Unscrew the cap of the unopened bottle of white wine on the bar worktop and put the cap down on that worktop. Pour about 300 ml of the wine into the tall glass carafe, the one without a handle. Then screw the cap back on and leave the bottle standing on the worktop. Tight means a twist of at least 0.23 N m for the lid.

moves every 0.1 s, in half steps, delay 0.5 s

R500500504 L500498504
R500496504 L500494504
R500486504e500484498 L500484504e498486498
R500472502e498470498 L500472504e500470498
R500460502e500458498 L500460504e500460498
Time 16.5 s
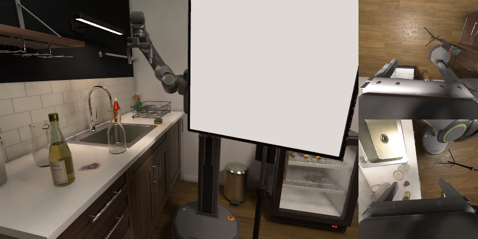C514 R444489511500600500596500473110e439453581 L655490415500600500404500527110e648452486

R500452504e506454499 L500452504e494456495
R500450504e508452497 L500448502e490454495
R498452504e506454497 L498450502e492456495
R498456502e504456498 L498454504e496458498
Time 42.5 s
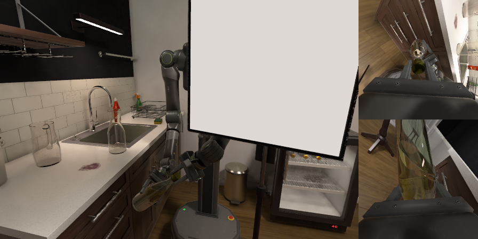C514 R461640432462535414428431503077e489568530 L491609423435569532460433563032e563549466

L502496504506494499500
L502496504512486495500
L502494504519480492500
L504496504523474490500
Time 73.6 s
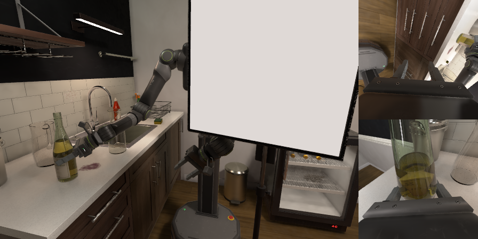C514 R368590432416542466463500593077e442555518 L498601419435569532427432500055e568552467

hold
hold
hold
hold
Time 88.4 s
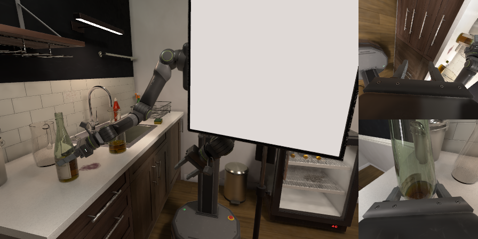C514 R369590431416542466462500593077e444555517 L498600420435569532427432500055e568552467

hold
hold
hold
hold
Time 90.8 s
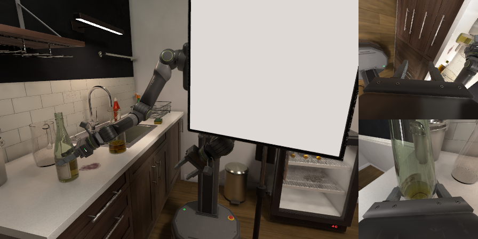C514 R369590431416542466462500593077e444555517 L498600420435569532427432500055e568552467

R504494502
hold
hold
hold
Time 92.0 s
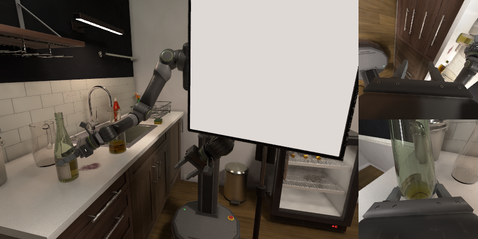C514 R369590431416541466462500593077e444555517 L498600420435569532427432500055e568552467

hold
hold
hold
hold
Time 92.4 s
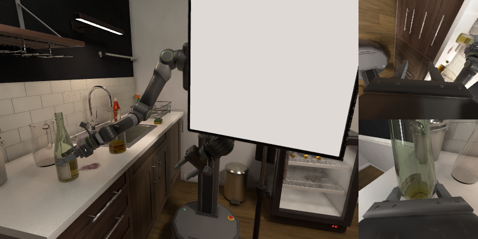C514 R369590431416541466462500593077e444555517 L498600420435569532427432500055e568552467

hold
R506496505
R515492507
R529488513
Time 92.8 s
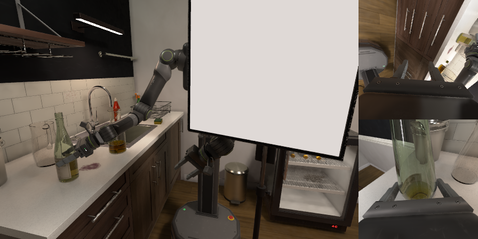C514 R369590431416541466462500593110e444555517 L498600420435569532427431500055e568552467

R546478520
R560468527500500498491
R567460536500498496500
R564454546501498494482
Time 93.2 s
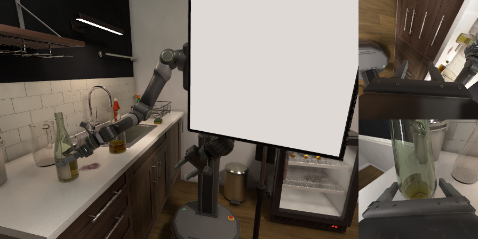C514 R370590431416542466462500593110e444556518 L498600420435569532427432500055e568552467

R559448555501498490500
R551442565503498484470
R538440574504498478500
R523442576504500474485
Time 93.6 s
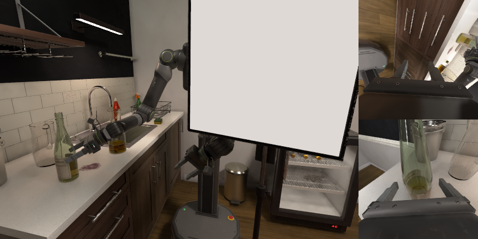C514 R380585436416543466462500593110e449561527 L498600420435569532427431500055e568552467

R510446573508500473500
R494458568511500469491
R477474558513504467500
R464490549515506467491
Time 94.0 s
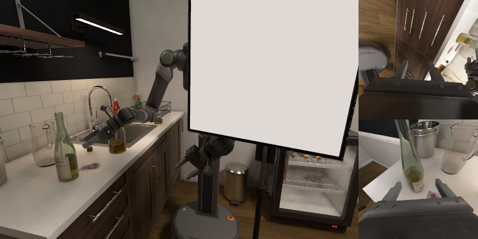C514 R392574449422551465461503592080e447562540 L498600420435569532427431500055e568551466

R456506544515508467500
R454520546515512467500
R453532552513512467500
R457546558513512467500
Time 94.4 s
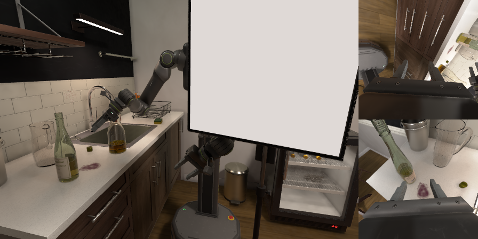C514 R393565462433567467461506592060e432553549 L498600420435569532427431500055e568551466

R460556565511514469500
R464562567509514469500
R466564571509512471500
R470564572506512472500
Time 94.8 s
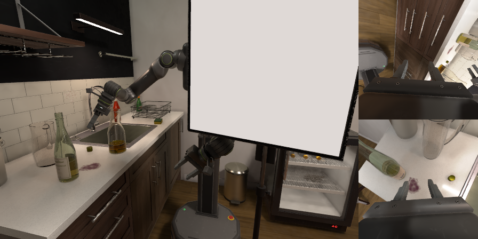C514 R382567473452586481469504595051e412531557 L498600420435569532427432500055e568551466

R474568572506512474500
R476568568504512476500
R480568565504512478500
R487558553503508484500
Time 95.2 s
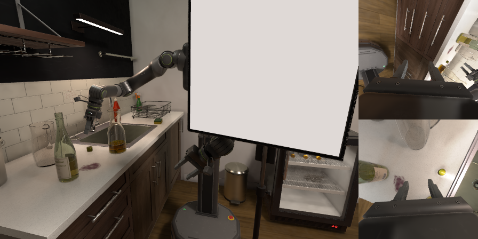C514 R373580487473596492480502598051e409524562 L498600420435569532427432500055e568551466

R493540536503506490500
R498522520500504496500
hold
R502498504500500500500
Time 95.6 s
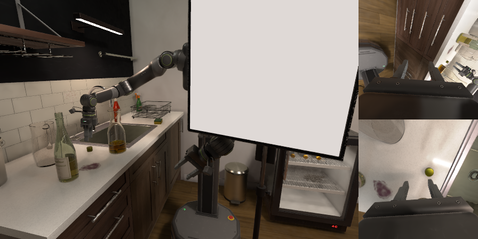C514 R366596502492600498489501599051e410526564 L498600420435569532427432500055e568551466

R502496502
hold
hold
hold
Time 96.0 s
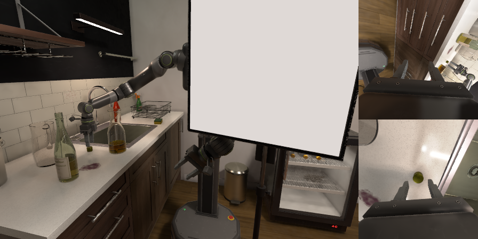C514 R364604509500600499493501600051e411528563 L498600420435569532427432500055e568551466

R500496500
hold
R502498500
hold
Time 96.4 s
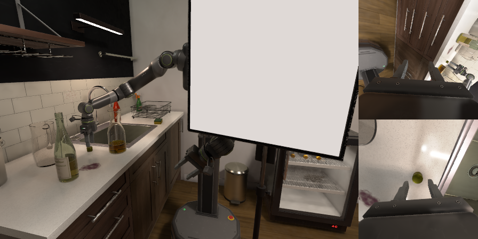C514 R364604509500600499493500600051e411528563 L498600420435569532427432500055e568551466

hold
hold
hold
hold
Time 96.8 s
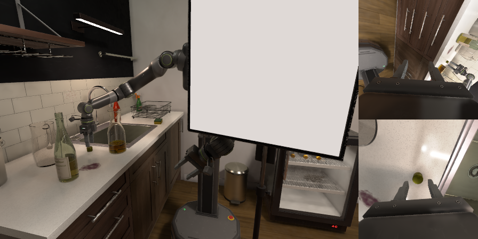C514 R364604509500600500493500600051e411528562 L498600420435569532427432500055e568551466

hold
hold
hold
hold
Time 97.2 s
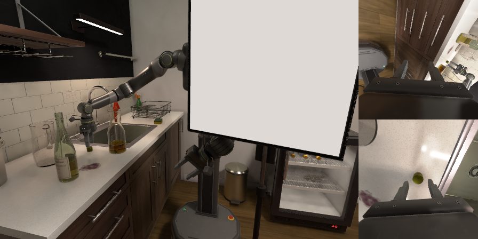C514 R364604509500600500493500600051e411528562 L498600420435569532427432500055e568551466

hold
hold
hold
hold
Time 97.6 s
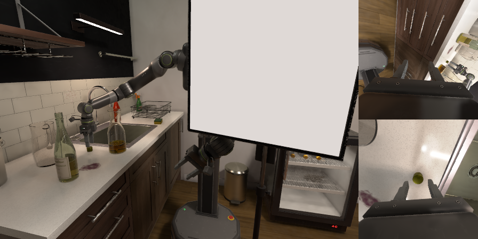C514 R364604509500600500493500600051e411528562 L498600420435569532427432500055e568551466

hold
hold
hold
hold
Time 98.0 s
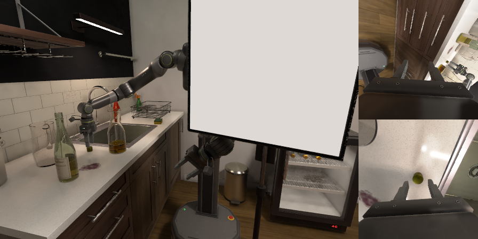C514 R364604509500600500493500600051e411528562 L498600420435569532427432500055e568551466

R502502502500500500497
R502508502500500500494
R502516502
R500524502500500500493
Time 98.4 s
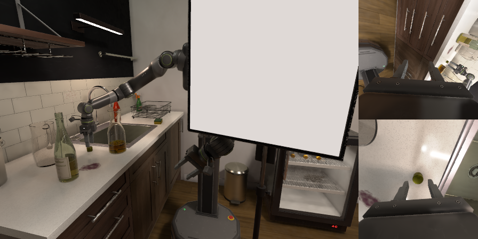C514 R364604509500600500493500600051e411528562 L498600420435569532427432500055e568551466

R500526502
R500524502
R502520502502500500500
R502512502
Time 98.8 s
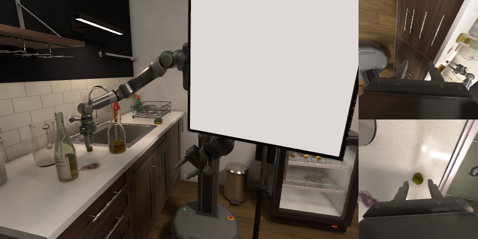C514 R364606509500600500493500600049e412529561 L498600420435569532427432500055e568551466

hold
hold
R504498502500500500460
R504498502500500500460
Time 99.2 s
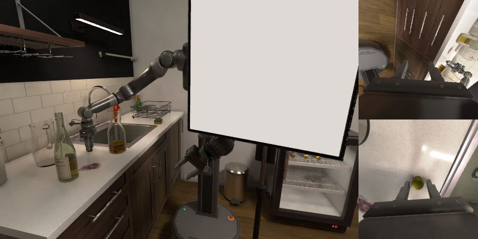C514 R363611509500600500493500600044e413532558 L498600420435569532427432500055e568551466

R504498500500500500460
R502496500
R502496502498500502462
hold
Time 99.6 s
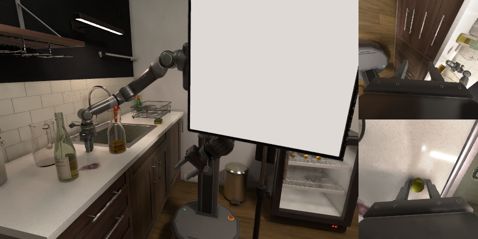C514 R363613509500600501493499600044e414533556 L498600420435569532427432500055e568551466

R504498502500500500500
hold
hold
hold
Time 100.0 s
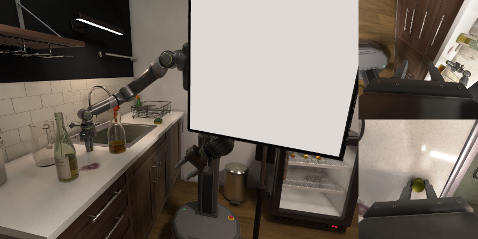C514 R363613509500600501493499600032e414533557 L498600420435569532427432500055e568551466

hold
hold
hold
hold
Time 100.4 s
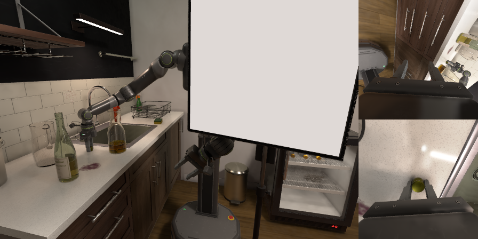C514 R363613509500600500493500600032e414533557 L498600420435569532427432500055e568551466

hold
hold
hold
hold
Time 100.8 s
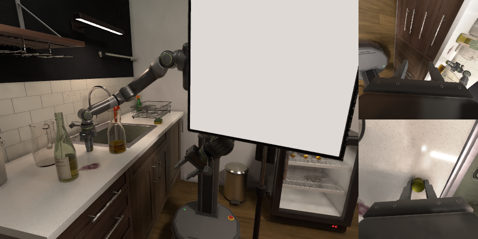C514 R363613509500600500493500600032e414533557 L498600420435569532427432500055e568551466

hold
R502494502
R504488500
R504478498
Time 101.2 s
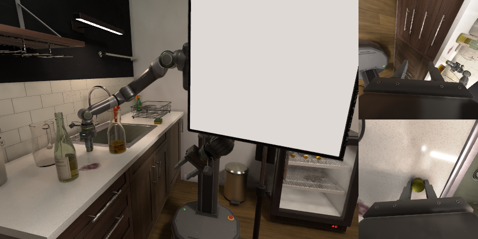C514 R363613509500600500493500600032e414533557 L498600420435569532427432500055e568551466

R507456491500496502500
R508436479499494506500
R511424463497492508500
R512416453497490508500
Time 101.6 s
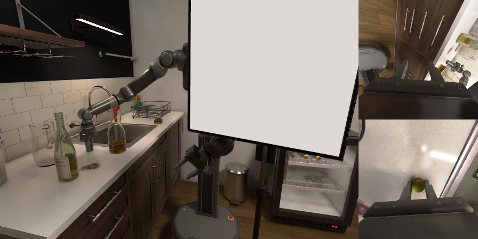C514 R363613509500600500493500600032e413533557 L498600420435569532427432500055e568551466

R509414445497490508500
R507418438497490506500
R506420436499488506500
R504420436499488508500
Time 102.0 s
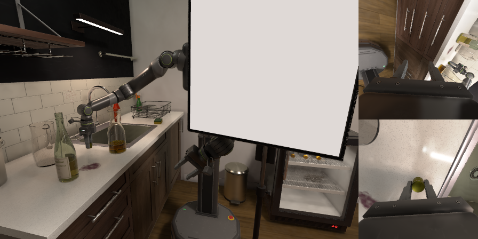C514 R364603505497600500490500599032e411528561 L498600420435569532427432500055e568551466

R504420436497488508500
R504420436497488508500
R504420436497488508500
R506420434497488508500
